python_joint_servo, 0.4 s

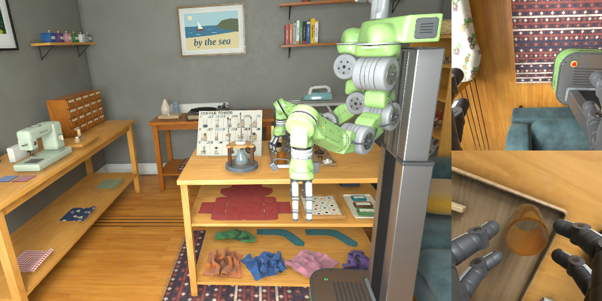R joints 38 -22 62 64 131 132 67, 369 -434 91, 0 0 -100, 90 44 0, 55, tips 19 -36 147, 18 35 147, -18 36 147, -18 -36 146. L joints 48 -25 85 57 72 -161 114, 325 476 218, 1 0 -100, 0 -100 0, 126, tips 18 74 147, 18 -74 147, -18 -74 147, -18 74 147. Torso joints 754. Base. Camera 394 1386 685, 15 -94 -31, -99 -14 -5
right.servo_j([0.661, -0.376, 1.074, 1.122, 2.290, 2.307, 1.173])
right.gripper.move(0.055)
right.move_thumb(0.019, -0.036, 0.147)
right.move_index(0.018, 0.035, 0.147)
right.move_middle(-0.018, 0.036, 0.147)
right.move_ring(-0.018, -0.036, 0.146)
left.servo_j([0.837, -0.434, 1.481, 1.000, 1.251, -2.816, 1.987])
left.gripper.move(0.126)
left.move_thumb(0.018, 0.074, 0.147)
left.move_index(0.018, -0.074, 0.147)
left.move_middle(-0.018, -0.074, 0.147)
left.move_ring(-0.018, 0.074, 0.147)
torso.move(0.754)
base.move(0.000, 0.000, 0.000)

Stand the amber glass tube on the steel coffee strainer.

right.servo_j([0.661, -0.355, 1.002, 1.132, 2.342, 2.230, 1.227])
right.move_index(0.018, 0.036, 0.147)
right.move_middle(-0.018, 0.036, 0.146)
